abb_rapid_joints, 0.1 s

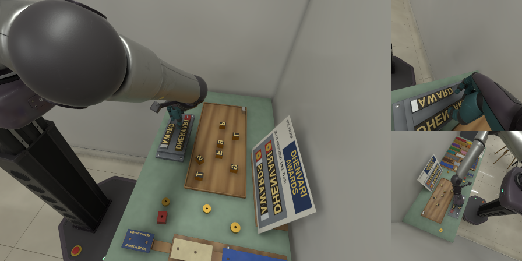R joints 22 86 52 100 -44 40 -91, 363 209 84, 2 0 -100, -67 74 -1, 21, tips 15 22 124, 15 72 125, 6 43 74, -10 41 65, -22 39 59. Torso joints 870. Base. Camera 546 -294 610, -14 67 -73, 98 22 1
MoveAbsJ [22.5,85.9,51.9,100.0,-43.9,39.5,-90.6], vmax, fine, tool0;
g_MoveTo 21.2;
Set_thumb [14.9,21.6,124.2];
Set_index [15.4,72.1,125.3];
Set_middle [6.5,43.4,73.8];
Set_ring [-10.0,40.7,64.9];
Set_little [-21.6,38.8,59.2];
Set_torso [869.7];
Set_base [0.0,0.0,0.0];

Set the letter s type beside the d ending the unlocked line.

MoveAbsJ [27.1,81.4,47.1,106.5,-41.7,21.5,-76.0], vmax, fine, tool0;
g_MoveTo 21.0;
Set_thumb [15.0,21.4,124.2];
Set_index [15.4,72.0,125.3];
Set_middle [6.4,43.5,73.7];
Set_ring [-10.0,40.6,65.8];
Set_little [-20.7,39.3,59.1];
